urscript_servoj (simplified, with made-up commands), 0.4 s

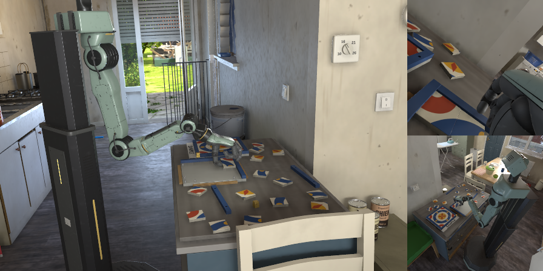R joints 62 2 115 16 -70 -19, 394 -428 44, 16 -14 -98, 73 -65 21, 38, tips 19 17 138, 20 95 138, 8 52 88, -13 49 78. Torso joints 673. Base. Camera -811 -1398 617, 70 65 -27, 67 -74 -5
servoj([1.0798, 0.0327, 2.0037, 0.2776, -1.2190, -0.3297])
rq_move(172)
set_thumb([0.019, 0.017, 0.138])
set_index([0.020, 0.095, 0.138])
set_middle([0.008, 0.052, 0.088])
set_ring([-0.013, 0.049, 0.078])
set_torso([0.673])
set_base([0.000, 0.000, 0.0000])

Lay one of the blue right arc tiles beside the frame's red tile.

servoj([1.0766, 0.0389, 2.0029, 0.2756, -1.2208, -0.3248])
rq_move(174)
set_thumb([0.021, 0.018, 0.137])
set_index([0.020, 0.094, 0.138])
set_base([0.000, 0.000, -0.0003])
